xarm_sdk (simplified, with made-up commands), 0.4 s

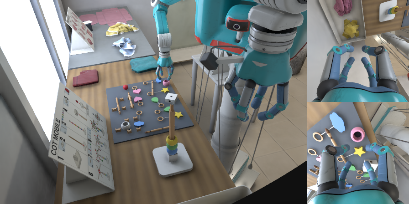R 122 -374 91, 4 2 -100, 28 96 3, 53, tips 0 -33 123, 33 0 123, 0 33 123, -33 0 123. L 604 256 496, 0 0 -100, 0 -100 0, 30, tips 0 22 123, 22 0 123, 0 -22 123, -22 0 123. Base. Camera 946 348 771, -55 -56 -62, -68 73 -6
right.set_servo_cartesian([122.4, -373.9, 91.3, 178.3, 1.8, 163.8])
right.set_gripper_position(355)
right.move_thumb(0.0, -33.3, 123.3)
right.move_index(32.9, 0.0, 123.1)
right.move_middle(0.0, 32.7, 122.9)
right.move_ring(-32.8, 0.0, 123.3)
left.set_servo_cartesian([603.5, 255.8, 495.6, -180.0, 0.1, 0.0])
left.set_gripper_position(203)
left.move_thumb(0.0, 21.9, 123.4)
left.move_index(21.8, 0.0, 122.8)
left.move_middle(0.0, -21.5, 123.0)
left.move_ring(-21.8, 0.0, 122.8)
base.move(0.0, 0.0, 0.0)

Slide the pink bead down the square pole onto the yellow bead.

right.set_servo_cartesian([93.0, -388.8, 84.3, 179.8, 0.1, 156.5])
right.move_thumb(0.0, -32.9, 123.4)
right.move_index(33.1, 0.0, 123.0)
right.move_ring(-32.9, 0.0, 123.3)
left.set_servo_cartesian([603.9, 256.1, 495.3, -180.0, 0.1, 0.0])
left.move_index(22.1, 0.0, 122.8)
left.move_middle(0.0, -22.0, 122.7)
left.move_ring(-22.0, 0.0, 122.8)
